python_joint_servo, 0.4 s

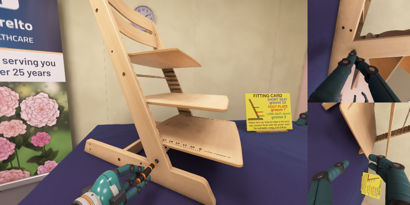R joints 33 104 -52 120 -1 -12 96, 492 -389 239, 83 25 -50, 47 15 87, 46, tips 0 -32 145, 12 31 147, -12 31 146. L joints 10 1 -13 96 51 -19 147, 539 43 114, 86 -50 -8, 20 20 96, 0, tips 0 -9 148, 12 -13 156, -12 -36 158. Torso joints 485. Base. Head 0 9. Camera 200 1 361, 99 0 -15, 0 -100 0
right.servo_j([0.573, 1.807, -0.905, 2.097, -0.011, -0.212, 1.673])
right.gripper.move(0.046)
right.move_thumb(0.000, -0.032, 0.145)
right.move_index(0.012, 0.031, 0.147)
right.move_middle(-0.012, 0.031, 0.146)
left.servo_j([0.183, 0.019, -0.218, 1.674, 0.884, -0.333, 2.565])
left.gripper.move(0.000)
left.move_thumb(0.000, -0.009, 0.148)
left.move_index(0.012, -0.013, 0.156)
left.move_middle(-0.012, -0.036, 0.158)
torso.move(0.485)
base.move(0.000, 0.000, 0.000)
head.move(-0.002, 0.150)

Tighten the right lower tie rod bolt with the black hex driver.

right.servo_j([0.579, 1.804, -0.911, 2.093, -0.003, -0.211, 1.664])
right.move_middle(-0.012, 0.031, 0.147)
left.servo_j([0.202, 0.040, -0.231, 1.658, 0.915, -0.319, 2.557])
left.move_thumb(0.000, -0.043, 0.119)
left.move_index(0.012, -0.012, 0.156)
left.move_middle(-0.012, 0.026, 0.139)
